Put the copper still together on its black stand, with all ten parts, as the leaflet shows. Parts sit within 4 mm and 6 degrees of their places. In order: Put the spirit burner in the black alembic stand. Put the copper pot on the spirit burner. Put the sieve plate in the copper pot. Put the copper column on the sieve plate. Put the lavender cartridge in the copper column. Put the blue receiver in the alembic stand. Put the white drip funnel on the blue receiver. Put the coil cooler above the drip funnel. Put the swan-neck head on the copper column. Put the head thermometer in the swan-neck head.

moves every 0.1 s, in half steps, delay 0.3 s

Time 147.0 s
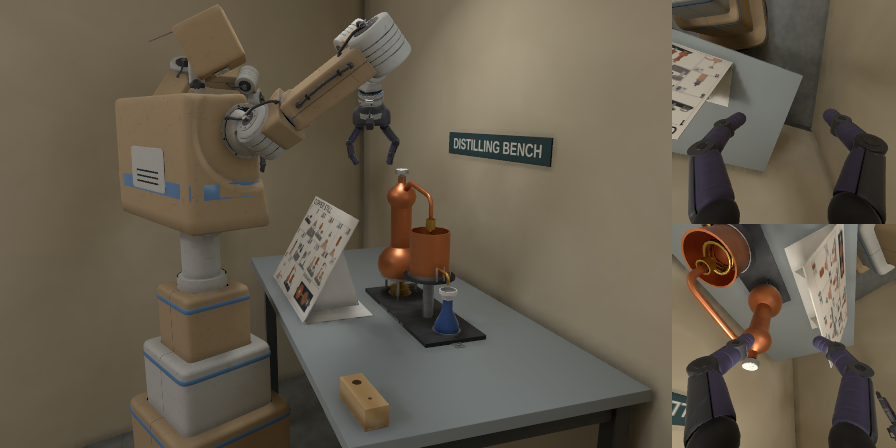C512 R522527581505594534401500515069t500457646i500543647e519467503 L427543707501600500439500579092t500555646i500446646e375465689

hold
hold
hold
hold
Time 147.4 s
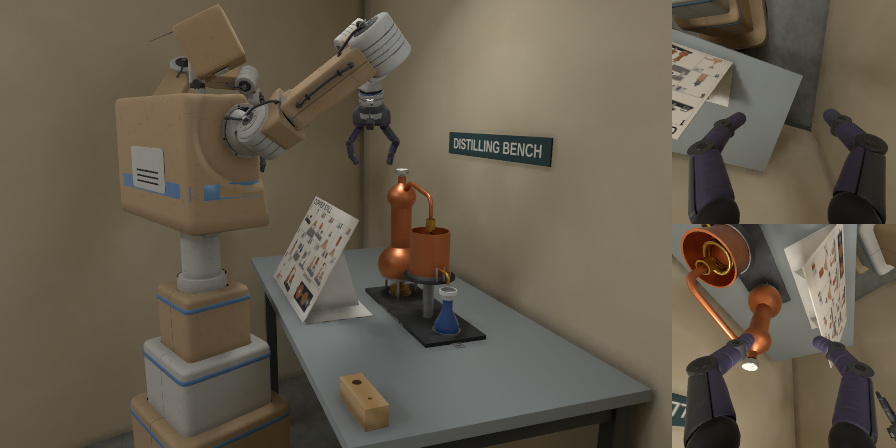C512 R522527581505594534401500515069t500457646i500543647e519467503 L427543707501600500439500579092t500555646i500446646e375465689

hold
hold
hold
hold
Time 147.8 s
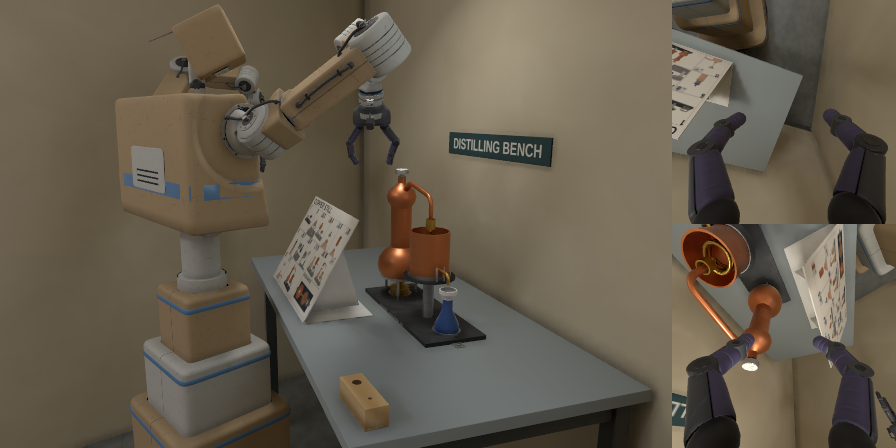C512 R522527581505594534401500515069t500457646i500543647e519467503 L427543707501600500439500579092t500555646i500446646e375465689

done
